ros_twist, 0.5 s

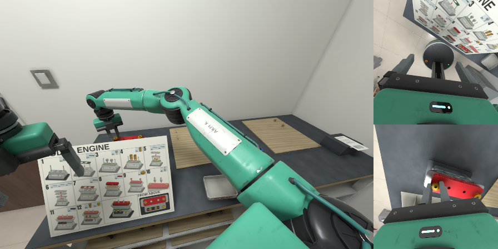R 757 0 143, -1 -1 -100, 3 -100 1, 20. L 411 124 317, 0 0 -100, 0 -100 0, 110. Base. Head -32 33. Camera 131 -47 557, 71 -45 -55, -53 -85 0

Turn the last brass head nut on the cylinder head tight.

right_twist: {linear: {x: -0.001, y: 0.000, z: 0.000}, angular: {x: -0.01, y: -0.01, z: -2.03}}
right_gripper: {position: 0.000}
left_twist: {linear: {x: 0.000, y: 0.000, z: 0.000}, angular: {x: 0.00, y: 0.00, z: 0.00}}
left_gripper: {position: 0.110}
cmd_vel: {linear: {x: 0.000, y: 0.000}, angular: {z: 0.000}}
head: {pan: 0.00, tilt: 0.00}
